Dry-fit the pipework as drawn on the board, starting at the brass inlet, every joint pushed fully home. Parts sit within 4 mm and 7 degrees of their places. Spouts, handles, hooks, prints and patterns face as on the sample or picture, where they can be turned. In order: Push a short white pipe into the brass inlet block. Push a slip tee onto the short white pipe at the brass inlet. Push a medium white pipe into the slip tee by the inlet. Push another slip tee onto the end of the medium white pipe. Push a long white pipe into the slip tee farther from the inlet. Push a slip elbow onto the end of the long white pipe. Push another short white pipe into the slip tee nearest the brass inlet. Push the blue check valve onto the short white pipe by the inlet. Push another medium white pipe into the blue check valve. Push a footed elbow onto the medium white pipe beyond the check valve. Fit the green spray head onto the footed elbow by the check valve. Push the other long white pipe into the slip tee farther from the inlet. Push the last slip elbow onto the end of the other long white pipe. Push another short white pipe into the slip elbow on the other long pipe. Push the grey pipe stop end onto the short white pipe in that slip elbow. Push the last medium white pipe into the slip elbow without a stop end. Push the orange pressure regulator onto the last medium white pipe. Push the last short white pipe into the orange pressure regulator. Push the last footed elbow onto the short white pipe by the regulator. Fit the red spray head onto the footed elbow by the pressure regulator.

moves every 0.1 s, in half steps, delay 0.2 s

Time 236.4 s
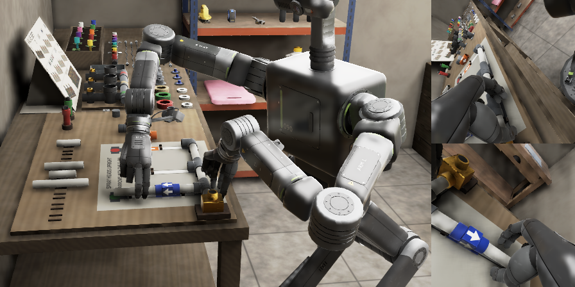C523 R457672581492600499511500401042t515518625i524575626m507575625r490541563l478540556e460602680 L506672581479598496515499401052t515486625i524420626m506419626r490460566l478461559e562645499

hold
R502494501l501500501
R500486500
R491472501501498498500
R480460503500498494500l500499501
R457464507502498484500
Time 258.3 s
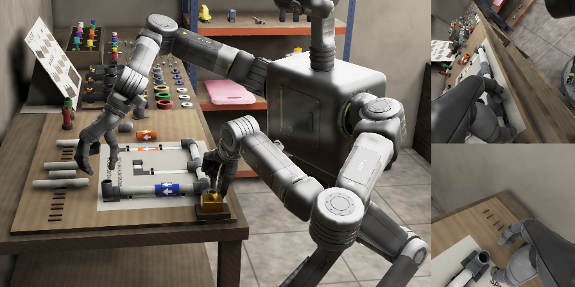C523 R431659582508599489416500445042t515518625i524575625m507575626r490541566l479540559e462595678 L506672581480598497515500401052t514487625i524420626m506420626r490460566l478461559e562645499

R491498501496436499500
R493500502498436499500
R492500504499436497500
R493502502499436497500
R493510502499438497500e484532451
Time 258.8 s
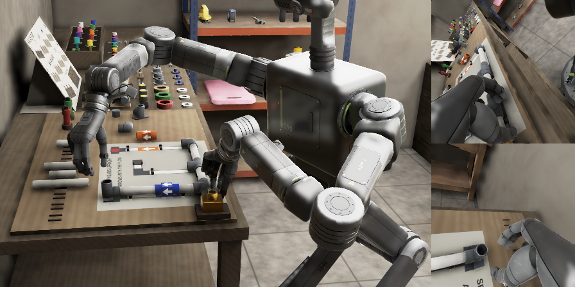C523 R429658583516598493458500409042t515518625i524575625m507575626r490541566l479540559e460605681 L506672581480598497515500401052t514487625i524420626m506420626r490460566l478461559e562645499

R494522500499440497500e487528444
R496534499499450497500
R498550499501470498500
R502554501502486501500
R501538503
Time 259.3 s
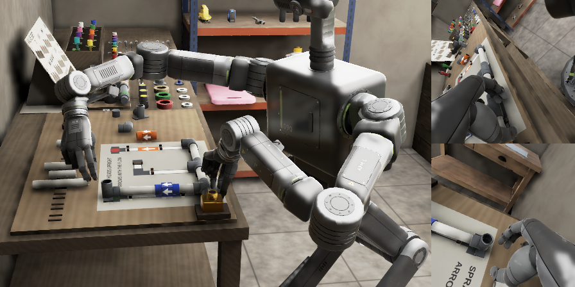C523 R426663584521598501509499400042t515518625i524575625m507575626r490541566l479540559e456613669 L506672581480598497515500401052t514487625i524420626m506420626r490460566l478461559e562645499

R502518501
hold
R503500499
hold
hold
